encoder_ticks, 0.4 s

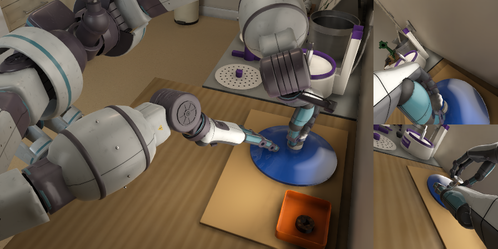R joints -42 112 88 133 78 -57 29, 625 -165 16, 5 2 -100, 76 64 5, 36, tips 73 128 92, 38 177 120, 6 192 122. L joints 158 5 -113 83 100 -106 142, 782 -57 85, 0 0 -100, -25 -97 0, 39, tips 22 -28 153, 30 -87 155, 6 -87 154. Torso joints 227. Base. Camera 786 -791 676, -29 71 -64, 93 38 -1
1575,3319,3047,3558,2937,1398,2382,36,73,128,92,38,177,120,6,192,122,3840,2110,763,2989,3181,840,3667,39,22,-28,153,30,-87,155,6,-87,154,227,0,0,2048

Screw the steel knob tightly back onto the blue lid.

1577,3331,3042,3547,2953,1378,2376,21,73,128,92,37,177,119,7,179,137,3816,2233,839,3164,2960,1002,3318,24,24,-54,146,29,-69,150,7,-77,151,228,0,0,2048
